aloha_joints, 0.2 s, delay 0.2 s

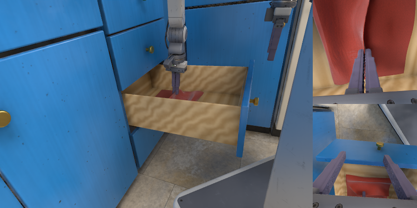R joints 0 79 139 -4 -42 -42, 472 -175 542, 6 5 -100, -70 71 -1, 78. L joints -17 105 59 -22 14 -6, 701 82 377, 7 8 -99, 70 71 10, 2. Torso joints 609. Camera -11 373 742, 85 -23 -48, -33 -94 -12
[-0.293, 1.833, 1.034, -0.390, 0.246, -0.104, 0.03, 0.004, 1.383, 2.424, -0.068, -0.729, -0.730, 0.97, 0.609]

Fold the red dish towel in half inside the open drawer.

[-0.293, 1.834, 1.033, -0.393, 0.246, -0.101, 0.00, 0.004, 1.383, 2.424, -0.068, -0.729, -0.730, 0.97, 0.609]
